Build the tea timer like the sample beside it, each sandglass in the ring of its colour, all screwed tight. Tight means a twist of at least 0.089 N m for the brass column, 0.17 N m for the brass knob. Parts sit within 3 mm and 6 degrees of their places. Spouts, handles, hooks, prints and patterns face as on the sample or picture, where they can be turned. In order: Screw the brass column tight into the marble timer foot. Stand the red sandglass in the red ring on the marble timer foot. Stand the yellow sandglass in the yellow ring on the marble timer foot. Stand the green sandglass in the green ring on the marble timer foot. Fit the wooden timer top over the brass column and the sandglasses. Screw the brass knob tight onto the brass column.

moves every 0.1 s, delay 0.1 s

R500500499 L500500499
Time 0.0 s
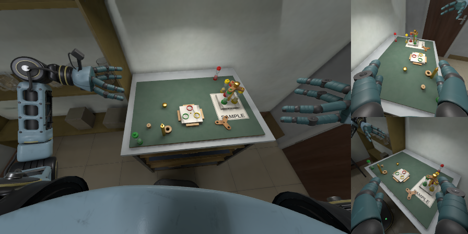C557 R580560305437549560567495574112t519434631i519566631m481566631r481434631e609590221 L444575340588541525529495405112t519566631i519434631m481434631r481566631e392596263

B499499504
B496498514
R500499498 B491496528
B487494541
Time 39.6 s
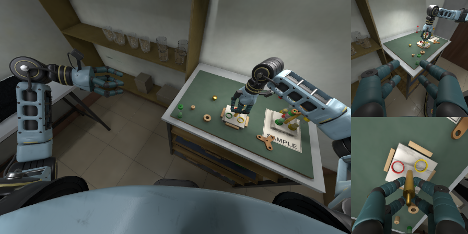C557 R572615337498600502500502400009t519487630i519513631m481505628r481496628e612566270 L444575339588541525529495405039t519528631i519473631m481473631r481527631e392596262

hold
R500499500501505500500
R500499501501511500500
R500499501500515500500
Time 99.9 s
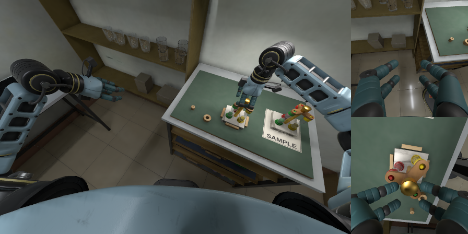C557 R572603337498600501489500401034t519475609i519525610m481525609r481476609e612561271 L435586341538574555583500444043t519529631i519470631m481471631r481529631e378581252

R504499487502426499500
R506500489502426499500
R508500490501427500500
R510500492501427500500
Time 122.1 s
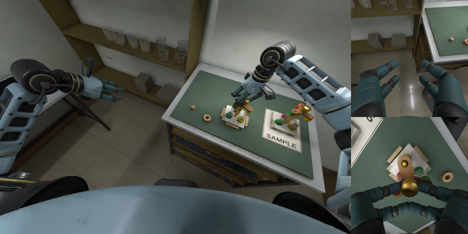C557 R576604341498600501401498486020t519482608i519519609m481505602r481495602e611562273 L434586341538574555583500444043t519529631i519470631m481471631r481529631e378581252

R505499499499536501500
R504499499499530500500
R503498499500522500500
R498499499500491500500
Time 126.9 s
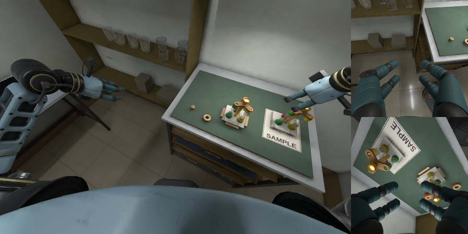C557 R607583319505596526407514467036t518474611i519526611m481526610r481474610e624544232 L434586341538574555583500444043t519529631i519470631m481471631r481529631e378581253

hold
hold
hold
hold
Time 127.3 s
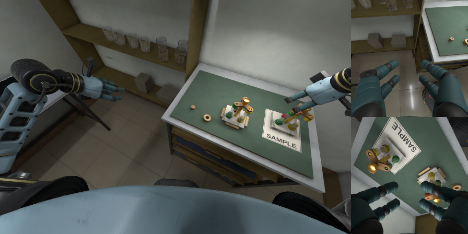C557 R608583319505596526407514467036t518474611i519526611m481526610r481474610e624544232 L434586341537574555583500444043t519529631i519470631m481471631r481529631e378581253

hold
hold
hold
hold
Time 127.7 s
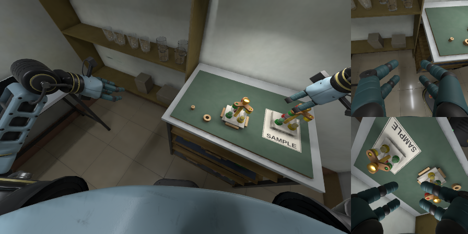C557 R607583319505596526407514467036t518474611i519526611m481526610r481474610e624544232 L434586341538574555583500444043t519529631i519470631m481471631r481529631e378581253

done
